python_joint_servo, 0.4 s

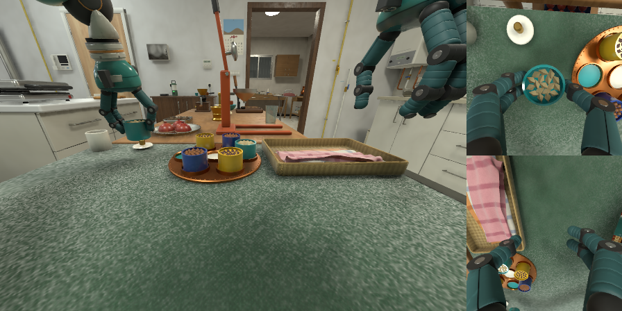R joints 109 81 -67 123 104 -92 -113, 424 -217 168, 0 0 -100, -100 -1 0, 71, tips 0 -45 145, 12 44 146, -12 44 147. L joints 124 71 -105 95 -84 62 -41, 598 250 98, 23 -1 -97, -1 -100 1, 50, tips 0 34 145, 12 -33 147, -12 -33 146. Torso joints 396. Base. Head 0 22. Camera 190 0 180, 93 0 -38, 0 -100 0
right.servo_j([1.894, 1.410, -1.167, 2.138, 1.813, -1.612, -1.964])
right.gripper.move(0.071)
right.move_thumb(0.000, -0.045, 0.145)
right.move_index(0.012, 0.044, 0.146)
right.move_middle(-0.012, 0.044, 0.147)
left.servo_j([2.166, 1.245, -1.827, 1.667, -1.463, 1.084, -0.724])
left.gripper.move(0.050)
left.move_thumb(0.000, 0.034, 0.145)
left.move_index(0.012, -0.033, 0.147)
left.move_middle(-0.012, -0.033, 0.146)
torso.move(0.396)
base.move(0.000, 0.000, 0.000)
head.move(-0.002, 0.385)

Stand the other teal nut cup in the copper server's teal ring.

right.servo_j([1.890, 1.409, -1.169, 2.138, 1.810, -1.609, -1.965])
right.gripper.move(0.072)
left.servo_j([2.181, 1.106, -1.811, 1.660, -1.480, 1.095, -0.581])
left.gripper.move(0.035)
left.move_thumb(0.000, 0.021, 0.142)
left.move_index(0.012, -0.022, 0.144)
left.move_middle(-0.012, -0.022, 0.144)
torso.move(0.398)
head.move(0.000, 0.383)
